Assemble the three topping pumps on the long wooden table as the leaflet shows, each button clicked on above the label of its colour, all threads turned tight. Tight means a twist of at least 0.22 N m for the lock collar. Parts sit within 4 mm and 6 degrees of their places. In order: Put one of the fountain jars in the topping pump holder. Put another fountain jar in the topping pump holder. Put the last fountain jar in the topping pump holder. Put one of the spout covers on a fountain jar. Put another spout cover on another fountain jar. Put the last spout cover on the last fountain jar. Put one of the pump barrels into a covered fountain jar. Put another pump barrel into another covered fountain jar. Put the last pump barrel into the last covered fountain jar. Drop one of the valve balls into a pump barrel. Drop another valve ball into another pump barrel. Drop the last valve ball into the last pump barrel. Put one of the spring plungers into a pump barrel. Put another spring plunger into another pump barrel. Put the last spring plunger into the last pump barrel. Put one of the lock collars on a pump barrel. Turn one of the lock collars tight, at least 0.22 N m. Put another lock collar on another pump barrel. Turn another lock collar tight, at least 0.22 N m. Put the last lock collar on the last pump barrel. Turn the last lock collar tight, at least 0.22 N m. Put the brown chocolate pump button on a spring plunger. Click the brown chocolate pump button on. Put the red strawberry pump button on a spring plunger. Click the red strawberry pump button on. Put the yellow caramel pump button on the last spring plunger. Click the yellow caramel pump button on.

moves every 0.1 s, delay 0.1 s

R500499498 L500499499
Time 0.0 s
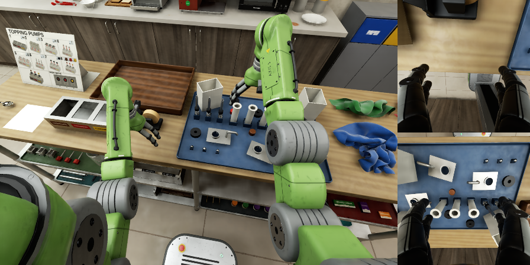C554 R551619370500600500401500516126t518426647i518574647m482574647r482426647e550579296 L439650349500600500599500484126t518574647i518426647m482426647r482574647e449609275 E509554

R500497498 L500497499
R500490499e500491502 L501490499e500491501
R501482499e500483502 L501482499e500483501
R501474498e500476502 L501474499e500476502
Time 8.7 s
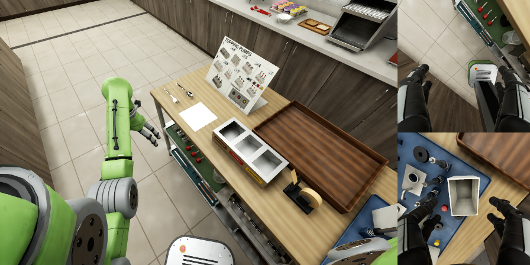C554 R689646272500600500539500592096t518444646i518556647m482556647r482444646e616595251 L438650349500600500599500484126t518574647i518426647m482426647r482574647e449609275 E509554

R499499499 E496499
E477495
E446489
E411482
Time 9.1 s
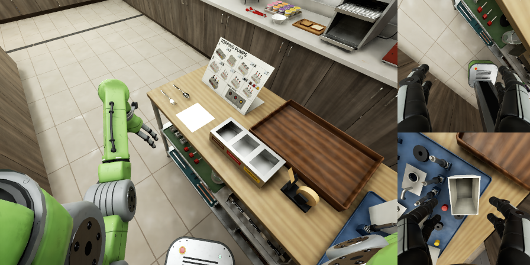C553 R685647286500600500532500595096t518444646i518556647m482556647r482444646e613596260 L430650344500600500600500491126t518574647i518426647m482426647r482574647e445609272 E505553

E384477
E372474
E380476
E405481
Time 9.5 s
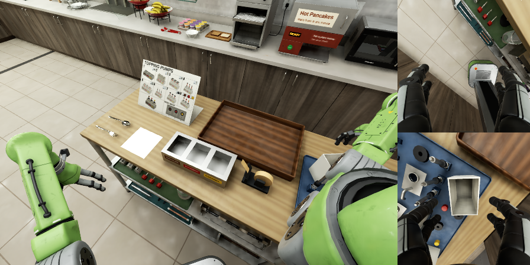C547 R637649365500600500484500599096t518444646i518556647m482556647r482444646e586598308 L384652297500600500592500539126t518574647i518426647m482426647r482574647e431611240 E477547

E441488
hold
hold
hold
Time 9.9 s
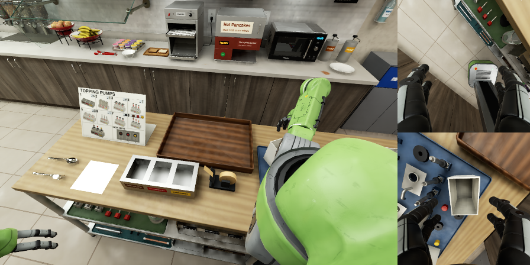C545 R606650389500600500465500593096t518444646i518556647m482556647r482444646e568599323 L372653271500600500582500557126t518574647i518426647m482426647r482574647e430612225 E465545

hold
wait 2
R499500498
hold
R499500498
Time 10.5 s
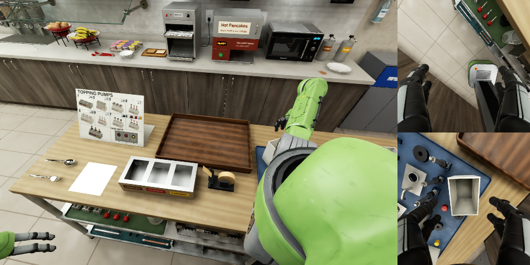C545 R605650390500600500464500593096t518444646i518556647m482556647r482444646e567599323 L372653271500600500582500557126t518574647i518426647m482426647r482574647e430612225 E465545

hold
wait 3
R498511498
R497524498501500501500
R497533498
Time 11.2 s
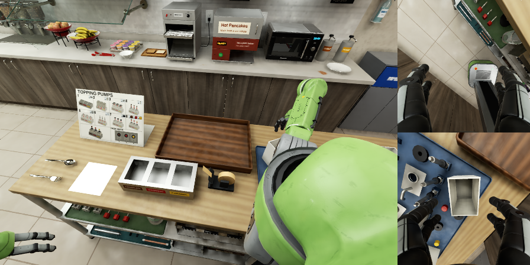C545 R605653390500600500464500593096t518444646i518556647m482556647r482444646e567602323 L372653271500600500582500557126t518574647i518426647m482426647r482574647e430612225 E465545

R499532499
R500526499
R500518498
R500509498
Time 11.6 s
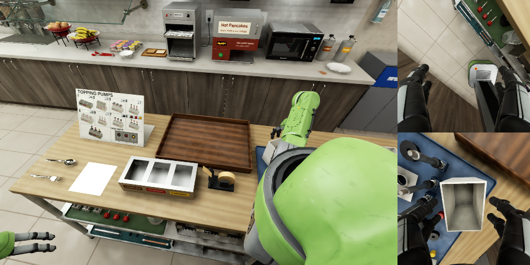C545 R605666390499600500464500593096t518444646i518556647m482556647r482444646e567607322 L372653271500600500582500557126t518574647i518426647m482426647r482574647e430612225 E465545

R499505498
hold
hold
R500499499
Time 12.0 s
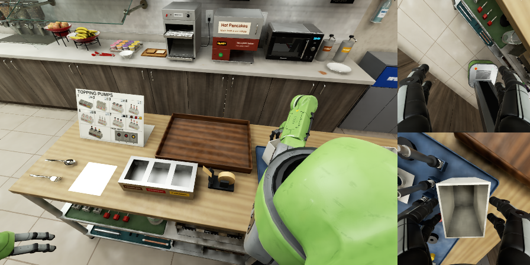C545 R605668390499600500464499593096t518444646i518556647m482556647r482444646e567608322 L372653271500600500582500557126t518574647i518426647m482426647r482574647e430612225 E465545

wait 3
Rt500507500i500495500m500495500r500506500
Rt500512500i500489500m500489500r500512500
Rt500512500i500488500m500488500r500512500
Ri500490500m500490500r500505500
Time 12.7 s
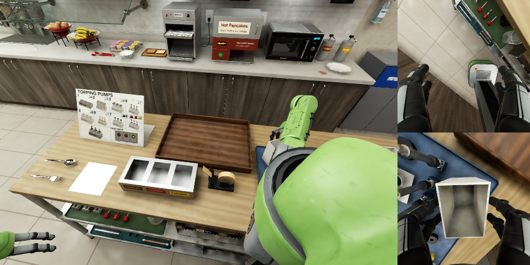C545 R605668390499600501464499593081t518453646i518549647m482549647r482452646e567608322 L372653271500600500582500557126t518574647i518426647m482426647r482574647e430612225 E465545

Rt500493500i500499500m500499500
Rt500502500i500487499m500487499r500515499
Rt500514499i500473496m500473496r500529496
Rt500524498i500462492m500462492r500540492
Rr500540491
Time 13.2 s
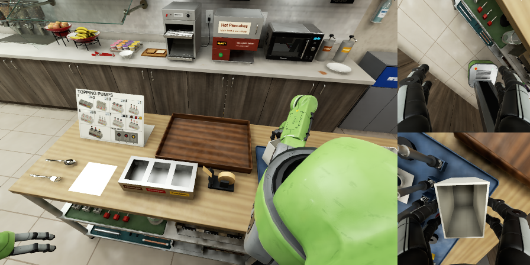C545 R605668390499600500464499593074t518454647i518543646m482544646r482454646e567608322 L372653271500600500582500557126t518574647i518426647m482426647r482574647e430612225 E465545

hold
Rt500520498i500466493m500465493r500538492
Rm500466493
R500491498i500467493r500537492
R500478498
R500461499t500519498m500467494
R499446499
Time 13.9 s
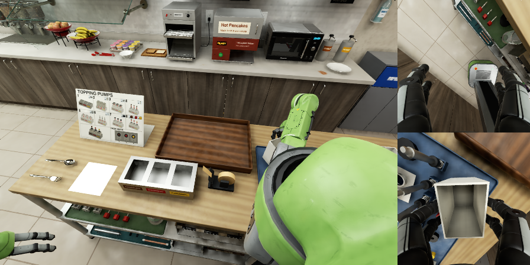C545 R605663389499600501464499593074t518454647i518544646m482544646r482454646e567605322 L372653271500600500582500557126t518574647i518426647m482426647r482574647e430612225 E465545

R498437499
R497433498499499500500
R489436499499498500500
R477440502500496500500
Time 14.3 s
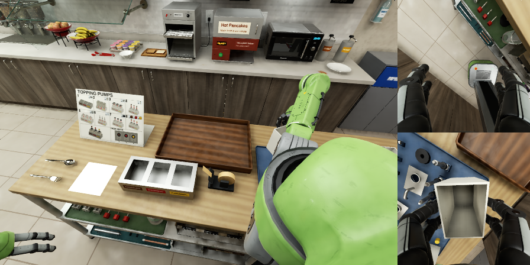C545 R604638390500600500463500593074t518454647i518543646m482544646r482454646e567592324 L372653271500600500582500557126t518574647i518426647m482426647r482574647e430612225 E465545

R461455503500494500500i500468494m500468494r500537493
R447472504499492501500e473479499 Le500501501
R437487505499491501500e469489498 Le500502501
R434494507499490501500
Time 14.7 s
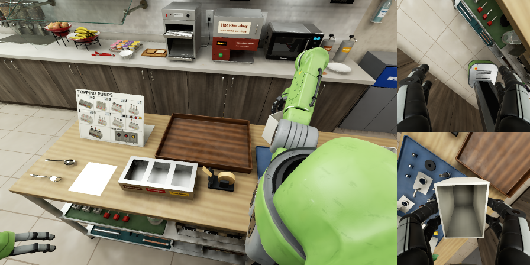C545 R587624392500600501455499589074t518454647i518544646m482544646r482454646e557585323 L372654271500600500582500557126t518574647i518426647m482426647r482574647e430613225 E465545

R434499507499489500500
R435499508500489500500
R435499507500489501500
R436498507500489501500
